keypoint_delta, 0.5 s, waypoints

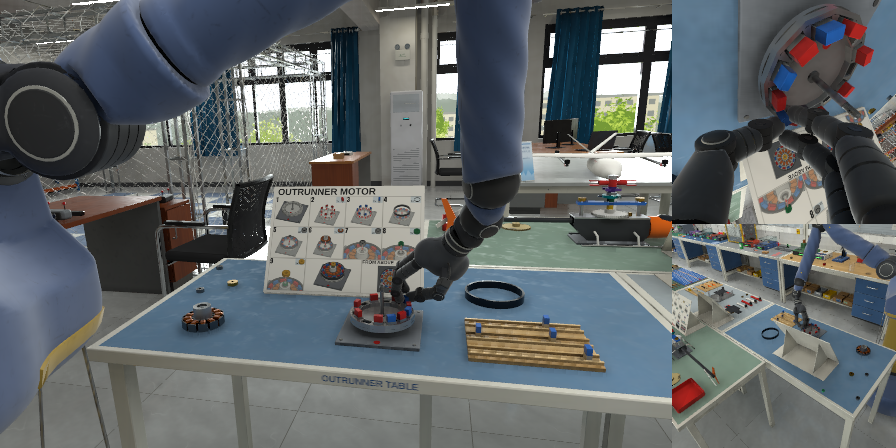R 145 383 933, -43 75 50, -86 -50 1, 0, tips 0 -10 176, 15 13 179, -15 5 176. Base. Camera 441, -1 23 97, 100 4 0

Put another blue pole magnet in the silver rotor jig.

R500504500t500507497i500490496m500499499 B500500500
